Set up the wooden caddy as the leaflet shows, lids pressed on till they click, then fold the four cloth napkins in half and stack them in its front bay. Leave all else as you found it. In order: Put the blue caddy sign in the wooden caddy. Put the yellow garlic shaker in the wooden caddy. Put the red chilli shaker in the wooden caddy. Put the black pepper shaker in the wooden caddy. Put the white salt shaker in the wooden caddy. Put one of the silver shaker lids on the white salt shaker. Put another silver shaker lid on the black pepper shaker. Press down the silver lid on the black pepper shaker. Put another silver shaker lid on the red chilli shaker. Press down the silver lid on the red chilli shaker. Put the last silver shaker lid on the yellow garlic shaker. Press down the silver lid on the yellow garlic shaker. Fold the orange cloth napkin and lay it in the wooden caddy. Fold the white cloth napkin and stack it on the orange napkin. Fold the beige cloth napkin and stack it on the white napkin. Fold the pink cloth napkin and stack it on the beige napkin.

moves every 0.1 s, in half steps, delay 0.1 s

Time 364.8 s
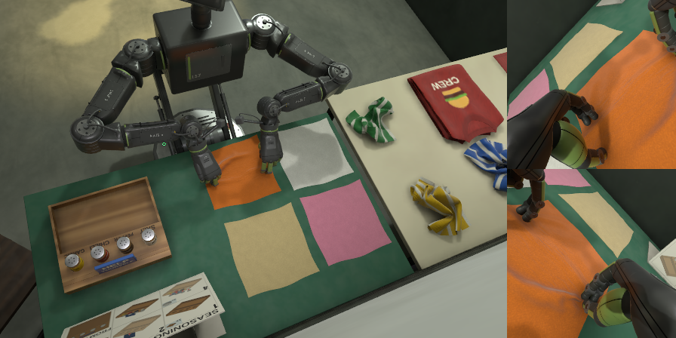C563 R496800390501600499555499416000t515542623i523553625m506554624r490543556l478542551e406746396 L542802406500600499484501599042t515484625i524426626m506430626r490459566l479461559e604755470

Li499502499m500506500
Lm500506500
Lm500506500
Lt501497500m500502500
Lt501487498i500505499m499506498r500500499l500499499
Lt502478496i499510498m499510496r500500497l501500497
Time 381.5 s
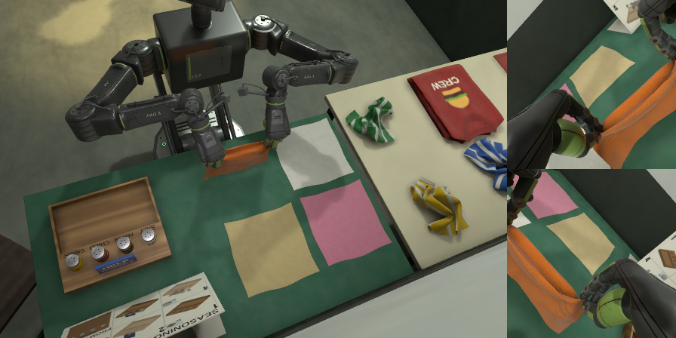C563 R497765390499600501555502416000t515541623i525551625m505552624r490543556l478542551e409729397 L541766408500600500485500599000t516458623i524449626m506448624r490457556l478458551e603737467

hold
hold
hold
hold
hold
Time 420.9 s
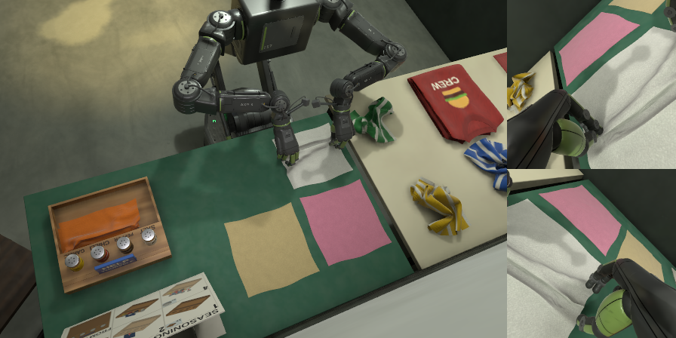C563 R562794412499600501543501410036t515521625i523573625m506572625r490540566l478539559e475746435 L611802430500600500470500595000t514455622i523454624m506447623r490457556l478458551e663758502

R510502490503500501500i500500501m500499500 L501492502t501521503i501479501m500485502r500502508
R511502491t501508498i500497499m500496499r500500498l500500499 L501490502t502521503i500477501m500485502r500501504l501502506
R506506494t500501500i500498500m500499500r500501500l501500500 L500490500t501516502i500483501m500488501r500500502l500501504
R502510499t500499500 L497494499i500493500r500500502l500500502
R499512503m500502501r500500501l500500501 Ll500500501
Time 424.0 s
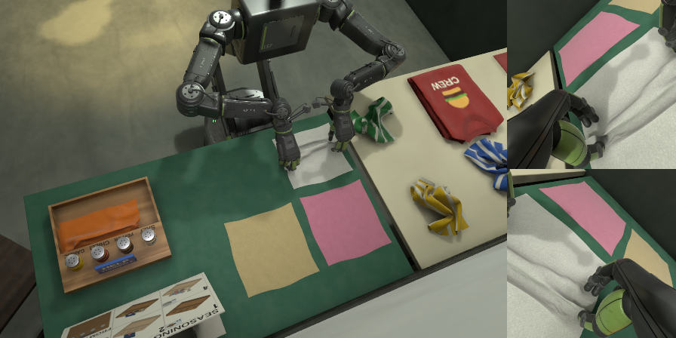C563 R565800409500600501543501410027t515526624i524568625m507568625r490540566l478539560e477749435 L611802430500600501470499595025t515473624i524432626m506433625r490460566l479461559e663758502

Rt500504500i500495500m499500500 Lt500497501i500501500m500505500
Ri500495500m500501500 Lt500496500m500505500
R498508508t500504500i500499500 Lt500495500m500505500
R498510508 Lt500495500m500505500
Rt500503500 Lt500495500m500505500
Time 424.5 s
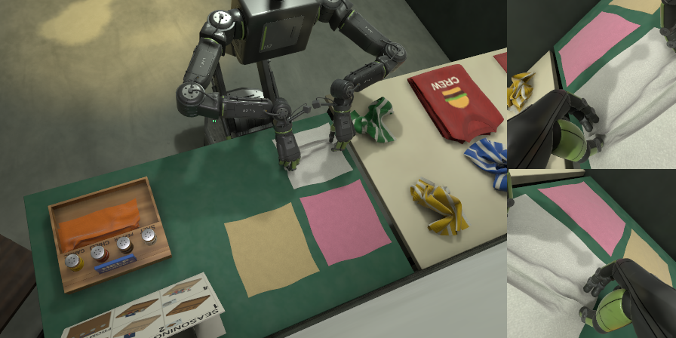C563 R565800409500600501543501410021t515531624i524568626m507568625r490540566l478539560e477749435 L611802430499600501470499595016t515468625i524432626m506441625r490460566l479461559e663758502

Rt500503500 Lt500495500m500505500
Rt500503500 Lt500494500m500505500
Rt500503500 Lt500493499m500505500
Rt500503500 L499508503t500497499m500505500
Rt500503500 Lt500498499m500505500
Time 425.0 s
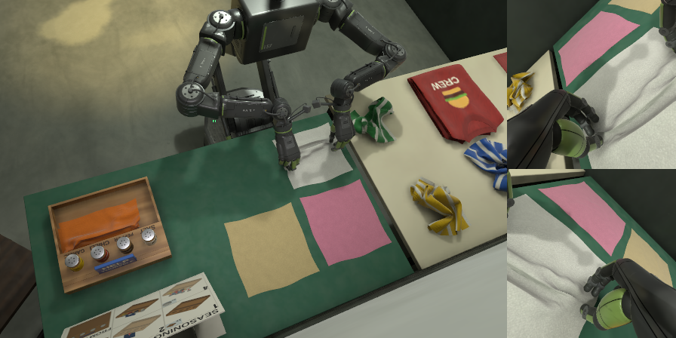C563 R565800409500600501543501410018t515535624i524568626m507568625r490540566l478539560e477749435 L610802430499600501470499595010t515464625i524431626m506449626r490460566l479461559e663758502

Rt500504500 Lt500497499i500503499m500501499
Lt501488496i500506498m500503497r500500499l500500499
Rt500505500 Lt502479492i499510497m499507495r500500497l501500498
Rt500506499 Lt502475490i498514497m499511494l501500497
R498508505t500503499m500499500 Lr500500497
Rt501512496i499491498m500494498r500500498l501500499 L499508503t500482492r500500497l501500497
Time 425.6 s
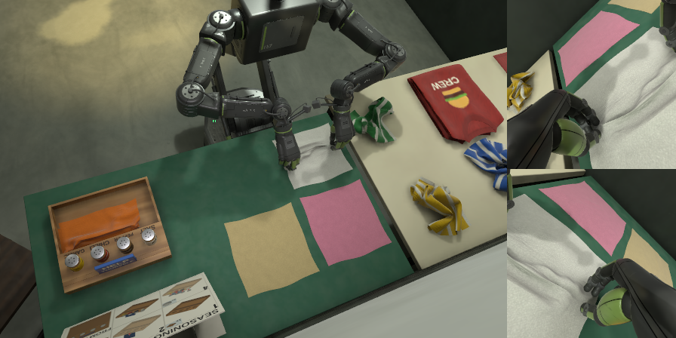C563 R564800410500600501543501410015t515538625i524569626m507568625r490540566l478539560e477749435 L611802430500600501470499595000t519451621i523441624m508453623r490460563l479461556e663758502

Rt502519493i499487497m499490497r500500497l501500497 Lr500500497
Rt502522490i498484496m499489496r500500497 Lt499487494i500505499r500500497l500499498
R497508504r500500497l501500497 Li500506498r500500497l500500498
Rt501512494r500500497 Ll500499498
R497510504r500500497l500500498 Lm499503500r500499498
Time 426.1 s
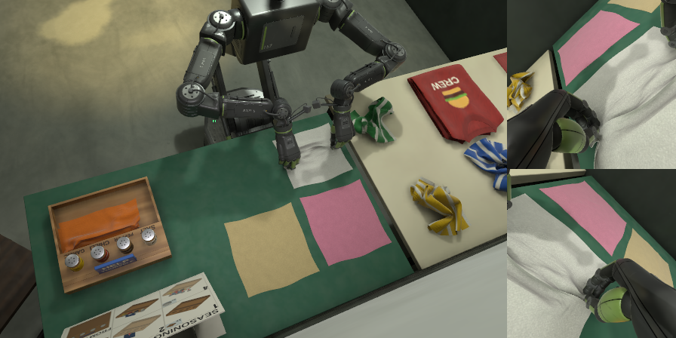C563 R565800410500600501543501410000t516552620i523563625m506560623r490540562l479539556e477749435 L611802430499600501470499595000t518449621i523441624m506458620r491460559l479461553e663758502

Rm500495498r500500497l500500498 Ll500499499
Rt502510495r500500497l500500498 L498508501m500503499r499499499l500499499
Ri498488496r500501497l500501498 Lr499499499
Rl500501498 Lt501488494m500501499l500499499
Lr500499499
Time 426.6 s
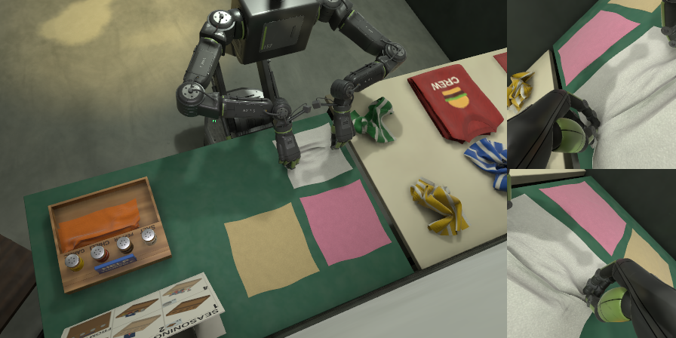C563 R565800410500600501543501410000t516553620i523563625m506558622r491540558l479540553e477750435 L611802430500600501470499595000t516448620i523441623m505461620r490459557l479459551e663759502

Rr499501499l500501499 Lr500499499
Rl500501499
Ri499489496m500497499r500501499 Lt501489495r500498499
R497508504501500502500t502508497i499490497m500498500r500501499l500501499 L498506501t501491496i499505499m500499500
Rt501507497 L498502501t500492496
R498504505501500502500t501506497r500501499 L498500501i499504499m500499501
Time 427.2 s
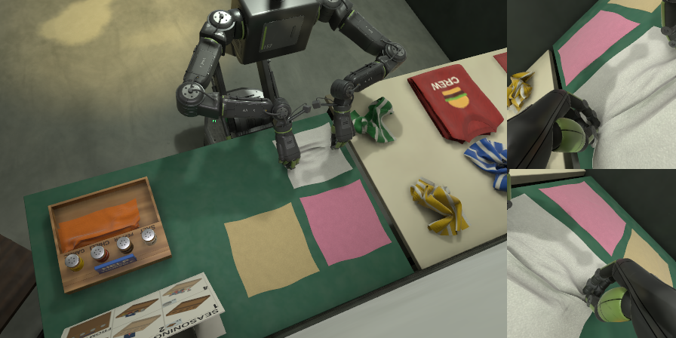C563 R565800410500600501543501410000t516553620i524563625m506558623r490542556l478542551e477750435 L611802430499600502470498595000t517448621i523441624m505460620r490457556l478458551e663758502

R498500505t501506497 L498496501t500493497
R497494504 L498490501499500498500
R497488504 L500484500t500494497
R498482505t501505498i499494498 L500480500
R500478504t501505498m500498499 L498480501
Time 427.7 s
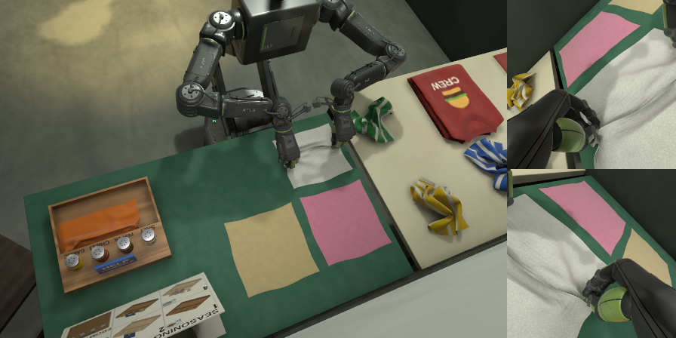C563 R564798410499600501543502410000t516553620i524559624m506558623r490543556l478542551e477749435 L611800430500600501470499595000t517448620i523439624m505459621r490457556l478458551e663757501

R499478503 L500478500
R499482503t499492505i500498501m501499502r500498510l501497509 L500482500
R501490502
R501496502t499491503i500496500
Rt500494501i500496500m500497501 Lm500498500
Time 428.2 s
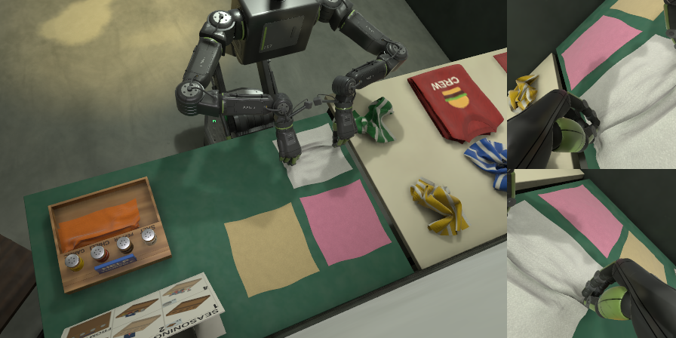C563 R564795410499600501543502410000t515546624i524557625m507558625r490541565l479539559e477747435 L611797429500600501470499595000t517448620i523439624m505459621r490457556l478458551e662756501

Rt500481500i500510500m500510500 Lt500498499i499504499m501495501r500501501l500500501
Rt500480500i500513500m500512500 Lt499511502i500498500m500486503r500500503
Ri500512500 Lt498524504i500493501m501477505r500502508l501502505
Lt497525504i501492501m501475505r500502508l501502507
Rt500498500 Lt498519502m501484502r500502506
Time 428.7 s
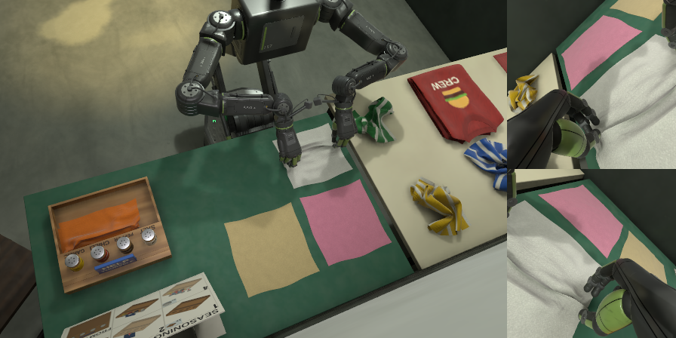C563 R564795410499600501543502410029t515525624i524569626m507569625r490541566l479539560e477747435 L611797429500600501470499595017t516467624i523433625m506437625r490459563l479460556e662756501

Lr500501503l500501504
Ll500500502
Ll500500501
hold
hold
R502500499500496500500 L498500501500504500500
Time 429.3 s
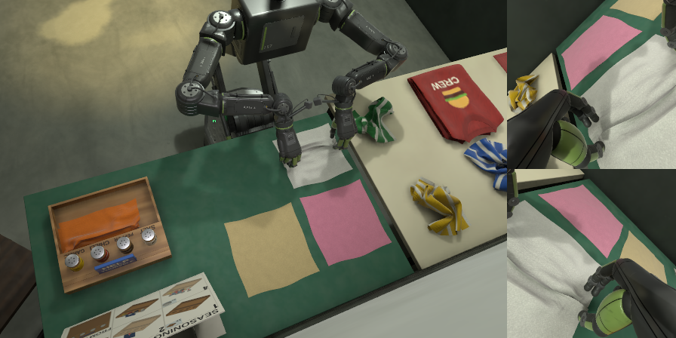C563 R564795410499600501543502410030t515524624i524569626m507569625r490541566l479539560e477747435 L611797429500600501470499595030t515475624i524431626m506431625r490460566l479461560e662756501

R503502496500490500500 L495504498501510502500
R503508496500492500500 L496508497501508502500
R502512499 L498510501500504500500
R501512502 L499512503
R499510503 L501512502
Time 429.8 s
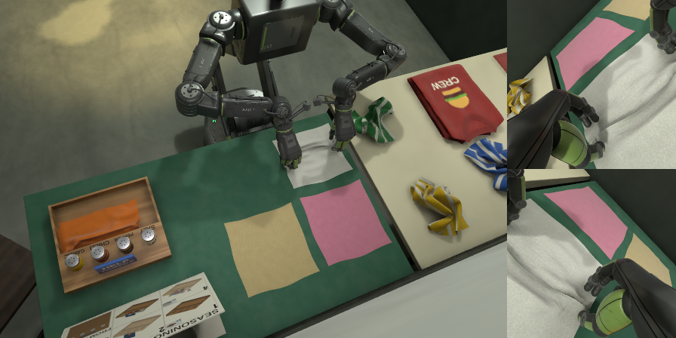C563 R565798410499600502547502412030t515524624i524569626m507569625r490541566l479539560e476749435 L610799429500600502475498597030t515475624i524431626m506431625r490460566l479461560e663757501

R499508503 L501508502
R499504503 L501504502
R501502502 L499502503
hold
hold
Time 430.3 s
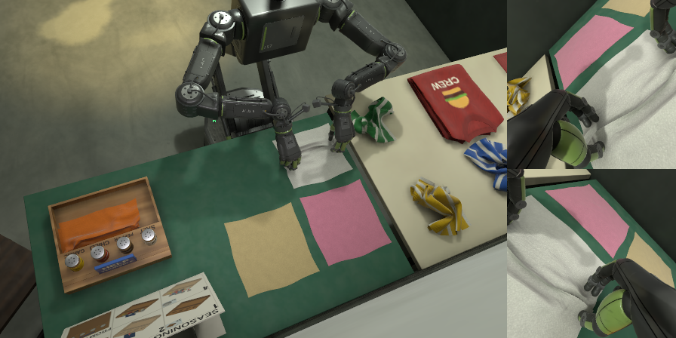C563 R565799410499600501547502412030t515524624i524569626m507569625r490541566l479539560e476750435 L610801429500600502475498597030t515475624i524431626m506431625r490460566l479461560e663758502

hold
R499502503 L500504500
R499512503 L500512500
R498518501 L499518503
R499522503m500501500 L500522504i500499500
hold
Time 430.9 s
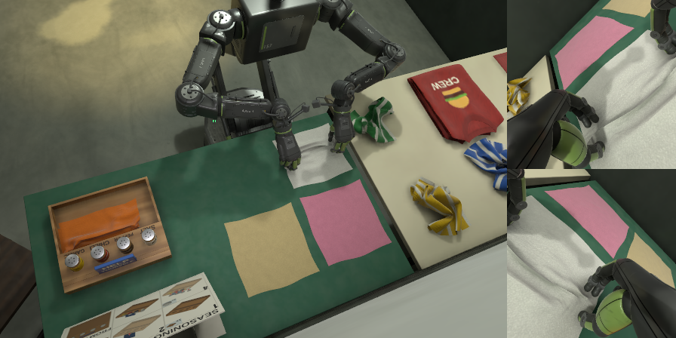C563 R565800410500600500547500412030t514524624i524569625m507568625r490541566l479539560e476751435 L610802429500600500475500597029t515475624i524431625m506431625r490460566l479461560e663759502

hold
R498520501m500501501 Lt500501501
Li500499501m500499501
Rt501501500m499502501
hold
Li500498501
hold
Rm500501501 Lt500500501i500500501m500500501
R498518501t501505500i500496500m500496500 Lt500495500i500505500m500505500
Lt500494500i500506500
Ri500495500m500495500 L499520503t500493499i500507499m500506499
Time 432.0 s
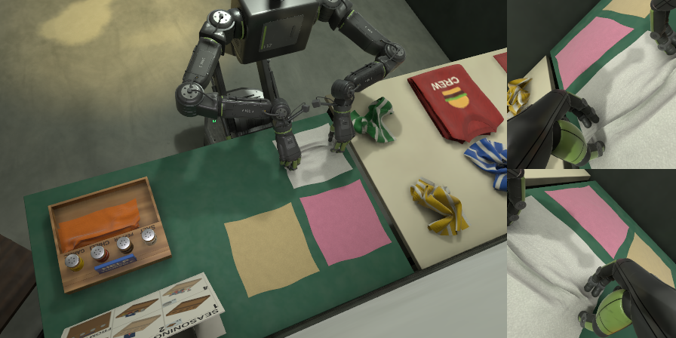C563 R565800409500600500547500412028t514524625i523568626m506566625r490541566l479539560e477751435 L610802429500600500475500597026t515475625i524433626m506435625r490460566l479461560e663759502

Rt501501500i500497500m500495500 Lt500492499i500502499m500505500
Ri500499500m500495500 Lt500492499m500505500
Rm500495500 Lm500505500
Rm500495500 Lt500494500i500501500m500505500
Rm500495500 Lt500494500m500505500
